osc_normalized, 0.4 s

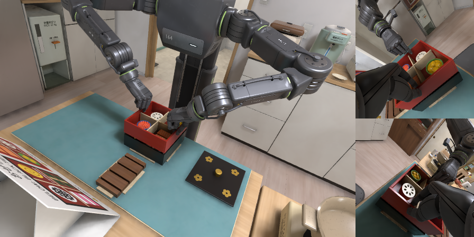R 408 24 844, 0 0 -100, -2 100 0, 0, tips 15 32 104, 16 45 106, 5 38 53, -9 36 47, -18 35 43. L 436 184 845, 0 -1 -100, -2 100 -1, 0, tips 13 -33 105, 14 -46 106, 6 -38 53, -9 -36 47, -18 -35 43. Base. Camera 927 381 1281, -75 -31 -59, -48 86 17

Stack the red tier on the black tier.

[-0.005, -0.001, -0.035, 0.000, 0.000, 0.000, 1.00, 0.000, 0.000, 0.000, 0.000, 0.000, 0.000, 0.000, 0.000, 0.000, 0.000, 0.000, 0.000, 0.000, 0.000, 0.000, -0.007, 0.005, -0.036, 0.000, 0.000, 0.000, 1.00, 0.000, 0.000, 0.000, 0.000, 0.000, 0.000, 0.000, 0.000, 0.000, 0.000, 0.000, 0.000, 0.000, 0.000, 0.000, 0.000, 0.000, 0.000]
